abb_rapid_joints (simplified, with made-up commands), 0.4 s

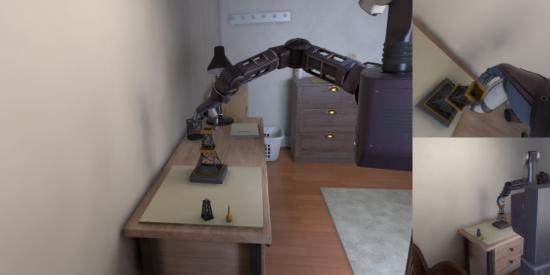R joints 113 35 -117 93 -107 54 -128, 618 -115 201, 3 -14 -99, 98 21 0, 47, tips 13 9 104, 20 69 105, 5 69 105, -8 34 50, -18 34 46. Torso joints 614. Base. Camera 176 865 529, 39 -86 -32, -92 -40 -5
MoveAbsJ [113.0,35.5,-117.1,93.5,-107.2,54.4,-127.7], v10, fine, tool0;
g_MoveTo 47.5;
Set_thumb [12.9,9.0,104.4];
Set_index [20.1,69.0,105.1];
Set_middle [5.4,69.2,105.0];
Set_ring [-8.4,33.8,50.3];
Set_little [-18.5,34.0,45.6];
Set_torso [614.4];
Set_base [0.0,0.0,0.0];

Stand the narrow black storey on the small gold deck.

MoveAbsJ [115.5,29.9,-116.7,97.8,-106.6,55.8,-121.2], v150, fine, tool0;
Set_thumb [12.8,9.4,104.3];
Set_index [20.0,69.2,104.8];
Set_middle [5.4,69.7,105.0];
Set_ring [-8.5,34.9,53.8];
Set_little [-18.0,33.4,48.5];
Set_torso [612.8];
